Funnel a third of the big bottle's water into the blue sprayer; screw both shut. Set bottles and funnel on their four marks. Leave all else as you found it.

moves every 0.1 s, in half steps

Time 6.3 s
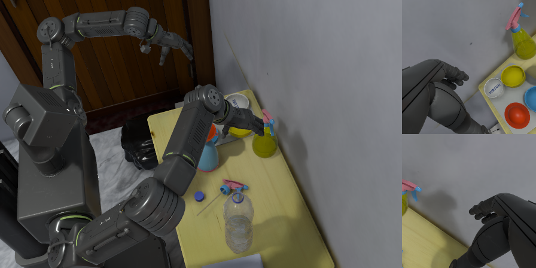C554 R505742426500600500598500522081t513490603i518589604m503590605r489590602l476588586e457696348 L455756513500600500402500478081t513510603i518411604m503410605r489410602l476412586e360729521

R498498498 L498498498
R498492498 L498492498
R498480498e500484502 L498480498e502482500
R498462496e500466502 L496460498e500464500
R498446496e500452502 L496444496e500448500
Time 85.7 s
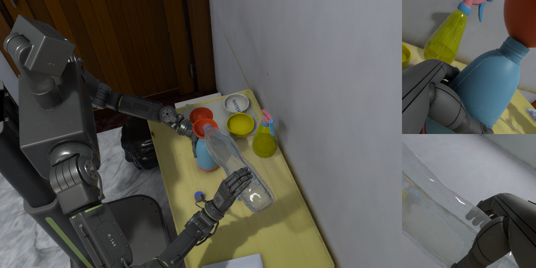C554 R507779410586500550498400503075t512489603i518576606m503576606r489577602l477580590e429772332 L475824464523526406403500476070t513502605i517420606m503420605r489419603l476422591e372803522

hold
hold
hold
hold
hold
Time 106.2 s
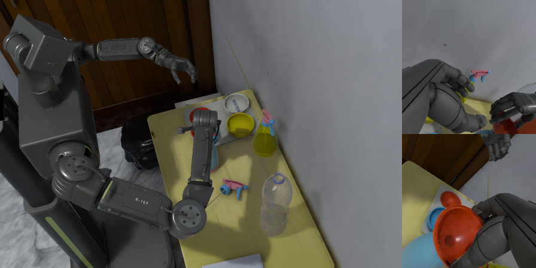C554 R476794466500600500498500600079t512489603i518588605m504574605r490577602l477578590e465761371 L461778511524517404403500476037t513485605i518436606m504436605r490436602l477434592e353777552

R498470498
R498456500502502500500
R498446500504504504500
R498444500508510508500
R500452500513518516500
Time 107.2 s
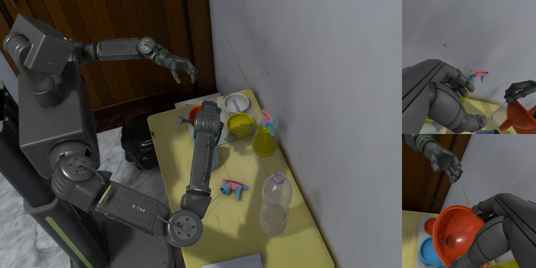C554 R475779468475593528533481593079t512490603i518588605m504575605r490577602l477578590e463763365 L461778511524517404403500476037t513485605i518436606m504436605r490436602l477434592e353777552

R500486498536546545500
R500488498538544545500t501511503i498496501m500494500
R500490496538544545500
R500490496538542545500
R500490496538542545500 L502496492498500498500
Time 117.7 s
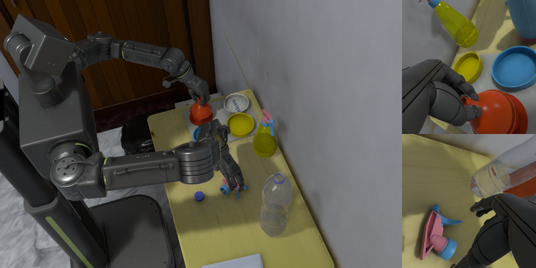C554 R494825436482598493572508431081t512486602i519592603m505593603r490552592l479563590e473734397 L469819519500600500410500543008t512472604i518454606m503449605r490457602l477455592e379774555

Ri501496502r502467460l504457462
Rr501491476l502481467
Rm500499501l500499484
Rl501500497
Rr500501496l501501497
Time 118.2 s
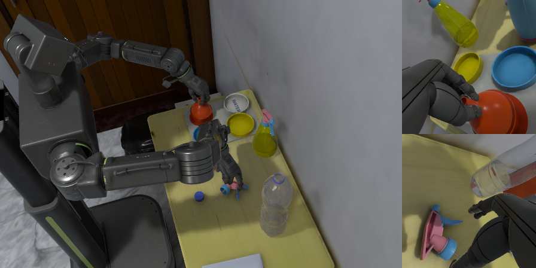C554 R494825436482598493572508431081t512489603i520589604m506590605r491533559l482533553e473734397 L469819519500600500410500543008t512472604i518454606m503449605r490457602l477455592e379774555

L498500498
Rr500500498l500500498 L498502496500500502500
Rr500500499l500500499 L498504496498500504500
L498506496498500504500
L498504496498500504500
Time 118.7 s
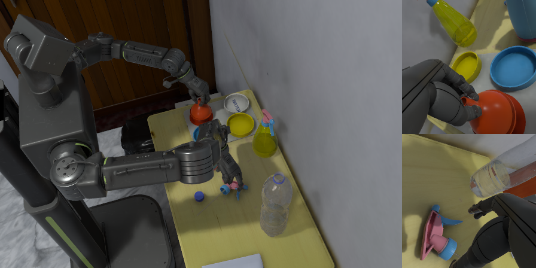C554 R494825436482598493572508431081t512489603i520589604m506589605r491534556l482533550e473734397 L469820518498600499410498543008t512472604i518454606m503449605r490457602l477455592e380774555

hold
L498500498
hold
hold
Rt500505501i500495501m500495500 L498500498
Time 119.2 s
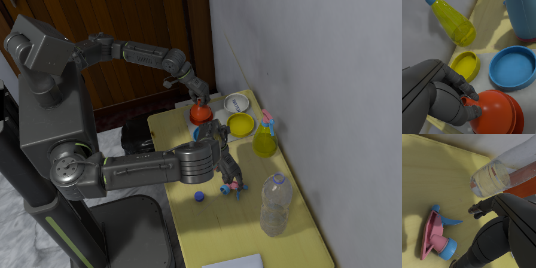C554 R494825436482598493572508431081t512490603i520589604m506589605r491534556l482533550e473734397 L469820518497600499410498543008t512472604i518454606m503449605r490457602l477455592e380774555

Rt500511501i500489501m500489500 L498504498
Rt500511501i500488501m500488500 L498508498
Rt500513500i500489500m500488500 L498510498
Rt500512500i500489500m500488500 L498510498
Rt500503500i500499500m500499500 L500510498
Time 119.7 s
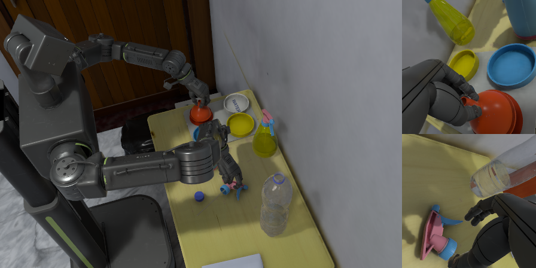C554 R494825436482598493572508431052t512507605i520571606m505572605r491534556l482533550e473734397 L469822518497600499410498543008t512472604i518454606m503449605r490457602l477455592e380775554

Rt500508500i500496500m500496500r500500498l500500499 L500512498
Rt500503500i500497500m500496500r501500500l500499500 L498512498
Ri500498500m500497500r500501500 L498512498
Rt501507499i500497499m500495499r500500499l500500499 L498512498
Rt500501500i500500499m500499500r500500501l500501500 L498512498
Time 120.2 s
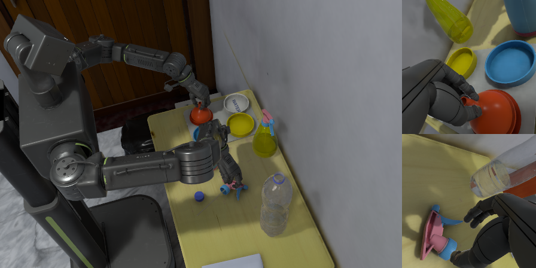C554 R494825436482598493572508431042t513513604i520568605m505568605r492534555l482533550e473734397 L469825518497600499410498543008t512472604i518454606m503449605r490457602l477455592e380776554

Rt500505500i500497500m500496500r500500499l500501499 L498512498
Rt500497500i500499500m500501500r500500501l501500501 L498512498
L500512500t502490497m501504499
Rm500501500 L500510500500500502500
Ri500501500 L498510500
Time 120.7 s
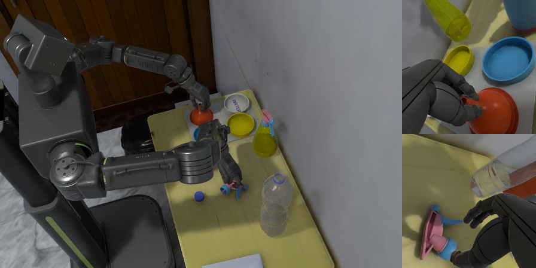C554 R494825436482598493572508431043t513511604i520567605m505568605r492534556l483533550e473734397 L469828518496600498410497543008t513472604i518454606m504449605r490457602l477455592e380777553

L498498498500500500500t501488496i499506498
hold
Lt501488496
hold
hold
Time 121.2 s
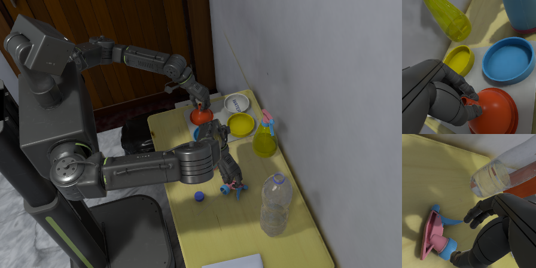C554 R494825436482598493572508431044t513511604i520568605m505567605r492534556l483533550e473734397 L469828518497600498410498544008t513472604i517454606m504449605r490457602l477455592e380777553

hold
R498504498 Lt501491497i500505498
R496512496e500498512 Lt500496499i500502499m500501499
R492526494e498508512 L498498498t500501500i500499500m500499500
R490536492 L498494498t500501500r500498500l500498500
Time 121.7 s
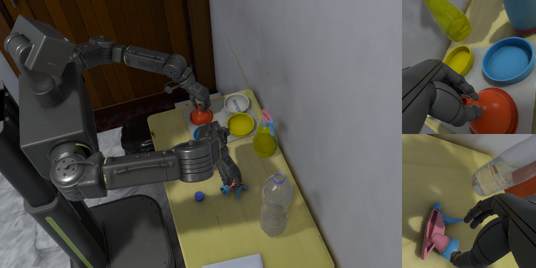C554 R494828436482598493572508431044t513511604i520568605m505567605r492534556l483533550e473734398 L469827518497600498410498543011t513473605i518453606m504448605r490457602l477455592e380777553

R488546492 L498482498t500502500i500498500m500498500r500497500l500497500
R486552490 L498470498498500500500t500502500i500498500m500497500r500496500l500496500
R488548492 L492460496490500496500t500504500i500494500m500495500r500494500l500494500
R490538494 L482460489480500489500t500509500i500487500m500490500r500485500l499486500
R492528496 L471474481465502481500t500514500i500483500m500486500r500481500l499485501
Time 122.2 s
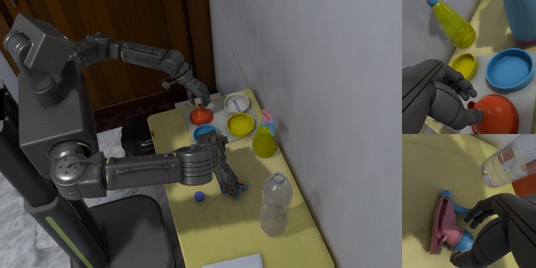C554 R491838434482598493572508431044t513511604i520568605m505567605r492534556l483533550e472741399 L468821517500600491410504543025t513480605i518444606m504440605r490446603l477444592e378774555

R494516498 L463486475453502478500t500517500i500481500m500483500r500479500l499479500
R496508498 L461494469441500480500t500519500i500481500m500482500r500480500l499480498
L467496461435500484500t500519500i500482500m500482500r500481499l500481496
L477494457434498490500t500519498i500486499m500482499r500483499l500485494
L488494452436498498500t500518495i500483495m500482496r500483497l501486492
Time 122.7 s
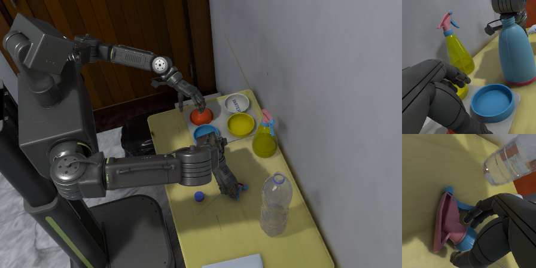C554 R491839434482598493572508431044t513511604i520568605m505567605r492534556l483533550e472743400 L461819508511585449412532535081t513507604i518416606m504413605r490416602l476416588e366775555

L498492448438498508500t499515494i500484493m500485494r500484495l501489493
L506492442437498516500t500510495m500491495r500487495l500491494
L518494439439496522500t500505497l499494496
L528500435441492530500r500497499
L540508433445490536500
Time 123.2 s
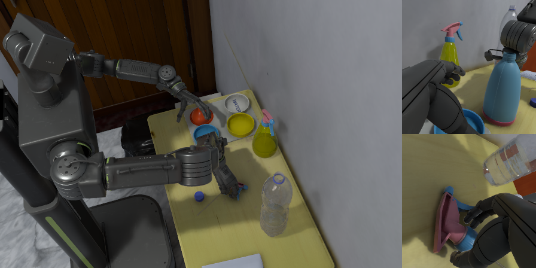C554 R491839434482598493572508431044t513511604i520568605m505567605r492534556l483533550e472743400 L464818495503555417406530517081t513519599i518402599m503401600r490401597l476404580e368787545

L546516436448488542500
L552524440456486543500
L550526448463484541500
L541524461475486533500
L529518475483490523500e530512487
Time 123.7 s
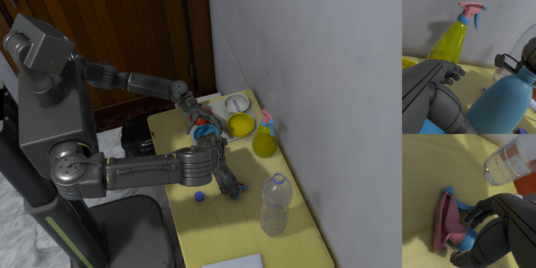C554 R491839434482598493572508431044t513511604i520568605m505567605r492534556l483533550e472743400 L474822483499528404400503502081t513519598i518402599m503401600r490401597l476404580e379794536

L514510486494494514500
hold
hold
hold
Rt500503500i500497500m500497500
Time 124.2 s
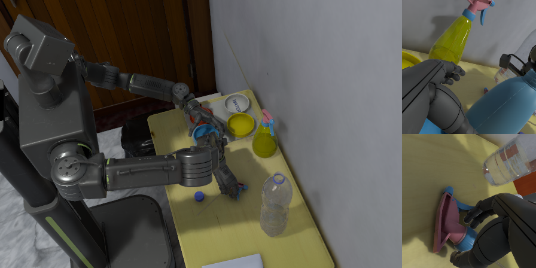C554 R491839434482598493572508431044t513511604i520568605m505567605r492534556l483533550e472743399 L475823482500527404400499500081t513519598i518402599m503401600r490401597l476404580e381794536

Rt500505500i500495500m500495500 L500500498
Rm500495500
Rt500504500i500495500m500495500
Rt500504500i500496500m500495500 L498498498
Ri500496500m500495500
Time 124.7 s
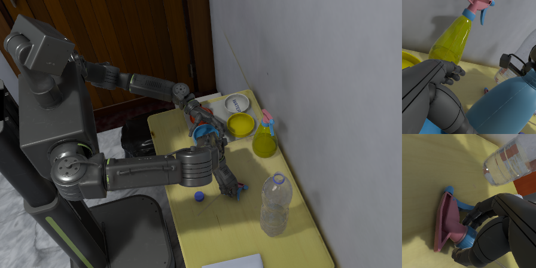C554 R491839434482598493572508431032t513516604i520561605m505561605r492534556l483533550e472743399 L476823482500527404400499500081t513519598i518402599m503401600r490401597l476404580e381794536

Rt500499500i500496500m500499500
Ri500496500m500501500
Rt500505500i500499500m500497499
Rt501514498i499497499m500493498r500500498l500500498
Rt501518497i499495499m500491498
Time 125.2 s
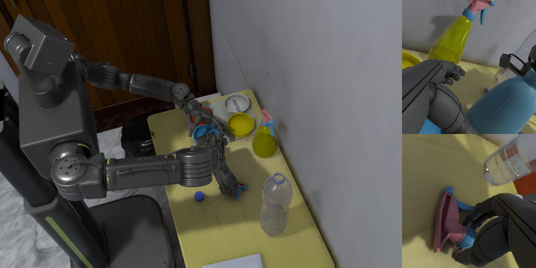C554 R491839434482598493572508431030t513517605i520559605m506559605r492534555l482533549e472743399 L476823482500527404400499500081t513519598i518402599m503401600r490401597l476404580e381794536

Rt501516497m499493498r500500497
Rt501516496i500493498m499491497l501500498
Rr500500498
Rr500500498l501500498
Rr500500498l500500498
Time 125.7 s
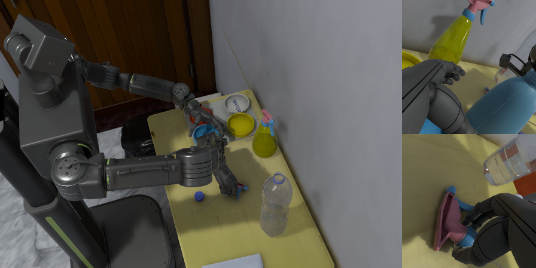C554 R491839434482598493572508431028t513517604i520558605m505559605r492534552l483533547e472743399 L476823482500527404400499500081t513519598i518402599m503401600r490401597l476404580e381794536

hold
Ri499494499r500500498l500500498
hold
R498494498e500490504 L498500492
R498488498t500515497r500501498l500501499 L499502484
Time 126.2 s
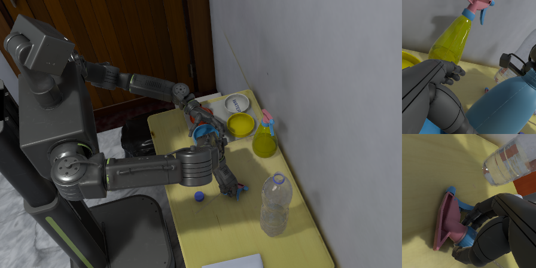C554 R491839434482598493572508431029t513518604i520559605m505559605r492533549l482533544e472742400 L476823481500527404400499500081t513519598i518402599m503401600r490401597l476404580e381794536

R498474500 L497504466498500498500
R498462500504498500500 L496508450
R498448500510494498500 L496510440
R494440500516488497500 L496512436
R492432502526482495500t500517496i499493498r499501499l500501499 L498510440
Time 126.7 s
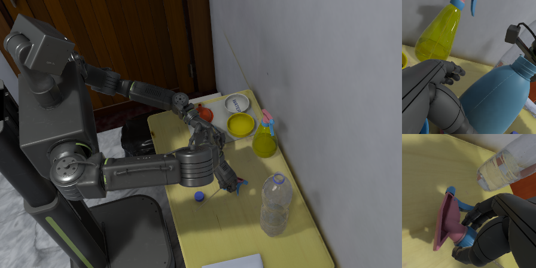C554 R491830435484599498575511435029t513517605i520558605m505559605r492534548l482534544e473735395 L475825471500526403400500500081t513519598i518402599m503401600r490401597l476404580e382797531

R490428504534476495500t500519495i499492498m500490497 L498510448
R488426506542472495500t500521495i499491498m500489497e497442414 L499508464
R486428506546470496500t501522494m500489496r500501499e490460396 L499506476e506506490
R484426509550470496500e480486377 L498502486e506504496
R484424509550470496500m500488496e471512365 Le504504502
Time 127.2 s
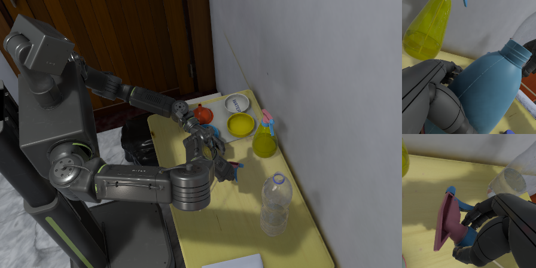C554 R488814437485595527587525458028t513518605i520558605m505559605r492536547l482535543e471725375 L475827464500526403400500500081t513519598i518402599m503401600r490401597l476404580e383799528

R484422511550470496500
R486422512550470498500
R486422514550470498500
R485422516552470500500
R483424517552472500500
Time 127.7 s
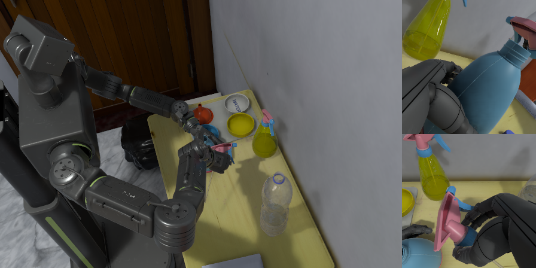C554 R485796442478580556594533490028t513518605i520558605m505559605r492536547l482535543e463726351 L475826464500526403400500500081t513519598i518402599m503401600r490401597l476404580e383799528

R485426519550474500500e462502439
R485430521548474500500e469498457
R485432523548474500500e475494467
R483434527550472502500
R483434531554470502500
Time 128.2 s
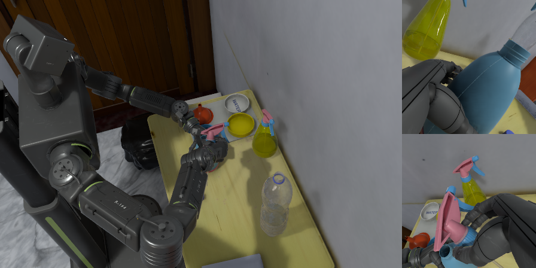C554 R481781447465555575593531521028t513518605i520558605m505559605r492536547l482535543e456726341 L475826464500526403400500500081t513519598i518402599m503401600r490401597l476404580e383799528

R485438533554470502500
R489440536554472502500e517434539
R491444538554472502500e526440555
R489448542554470504500e530476553
R485454541552468504500e531518543
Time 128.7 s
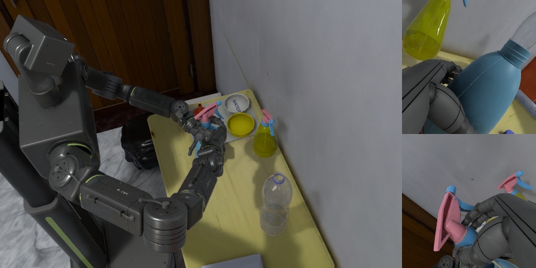C554 R479767456447523581585517551028t513518604i520558605m505559605r492536547l482535543e459717348 L475826464500526403400500500081t513519598i518402599m503401600r490401597l476404580e383799528

R485460539548470506500e529548533
R487468536542472503500e527560531
R489476532536478503500e523558529
R491484524526484503500e517544525
R493490516518490503500e511526518
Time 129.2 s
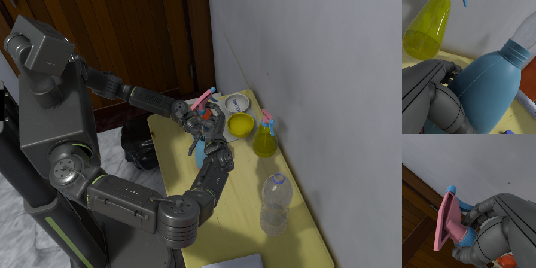C554 R476761463432500573573502568028t513518604i520558605m505559605r492536547l482535543e464727354 L475827464500526403400500500081t513519598i518402599m503401600r490401597l476404580e383799528

R496494508
hold
hold
hold
Lt500495503i500506503m500505503r500506503l500504503
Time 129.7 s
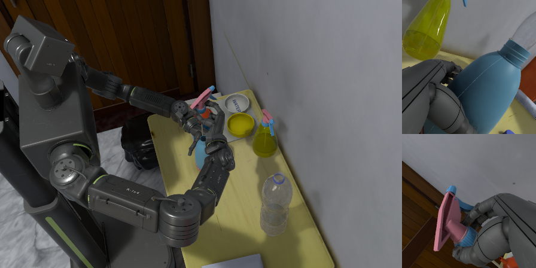C554 R476760463431498572572501569028t513518604i520558605m505559605r492536547l482535543e465728355 L475826464500526403400500500081t513519598i518402599m503401600r490401597l476404580e383799528

hold
Rt503521494i498491498 Li500505503r500505503l500504503
Lt500496502i500503502m500505503r500504503l500504503
Lt500494503i500503503m500504503r500504502l500504503
Lt500493502i500505502m500505502r500505501l500505503
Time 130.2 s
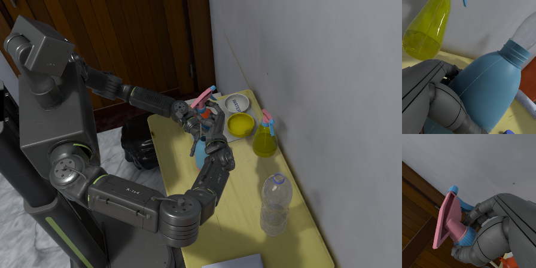C554 R476760463431498573573501569028t515518604i520559605m505558605r492536547l482535543e465728355 L475826464500526403400500500081t512512603i518408603m504409605r490409602l476411585e383799528

Lt500494502i500505502m500505501r500506501l501505503
Rt500521494i499490497m500489496 Lt500501500i500506502m500506500r500506500
Lt500503499i500499500m500505500r500506500l500501501
Lm500505500r500505500l500502501
Lm500505500r500505500l500504502
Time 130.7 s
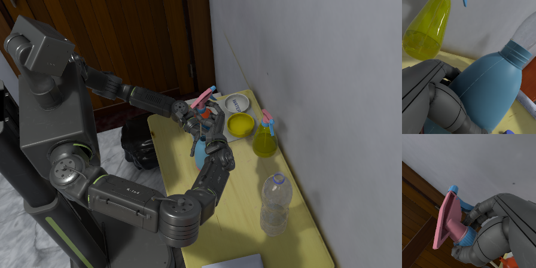C554 R476760463431498573573501569028t514518605i520558605m506559605r492536547l482535543e465728355 L475826464500526403400500500081t513512602i518413605m504417605r490417602l477416588e383799528

Lm500505500r500501500
Lm500505500
Lm500505500r500499500l500503501
Rt499521494 Lt500497501i500501500m500501500r500501500
Lt500484503i500504501m500502500
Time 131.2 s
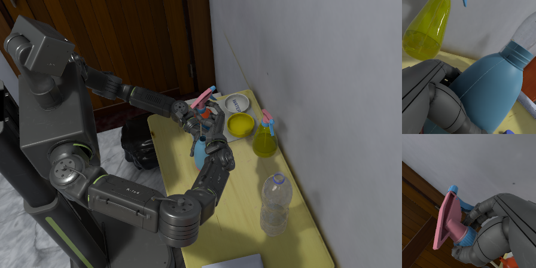C554 R476760463431498573573501569028t513518604i520558605m506559605r492536547l482535543e465728355 L475826464500526403400500500081t513512602i517414605m504421605r490418602l477421590e383799528

Lt500475504i500508502m500504500r500503500
Lt501471503i500509502m500507500r500504501
Li500510502m500508500r500505501
Lt500476502
Lt500477502
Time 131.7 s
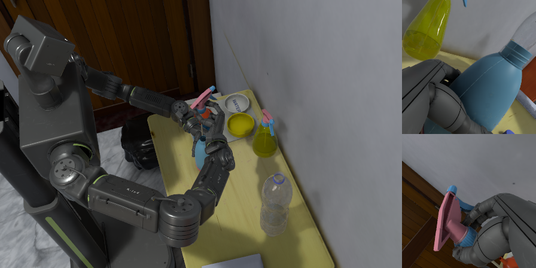C554 R476760463431498573573501569028t513518604i520558605m506559605r492536547l482535543e465728355 L475826464500526403400500500073t513506604i518418606m504422605r490420602l477421590e383799528

hold
hold
R498502502500500498500
R496506502498500496500
R494514504496500494500
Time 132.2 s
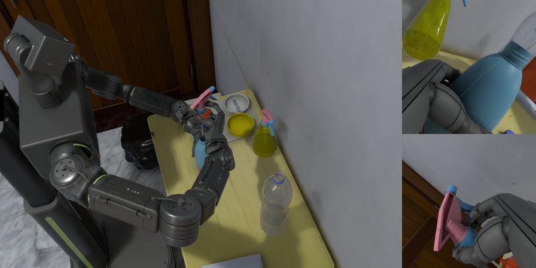C554 R476761464431499573573500569028t513518604i520558605m506559605r492536547l482535543e465728356 L475826464500526403400500500073t513506604i518418606m504422605r490420603l477421590e383799528

R494522504494500494500
R494536504494500494500
R494550504
R494564502496500496500
R496574502
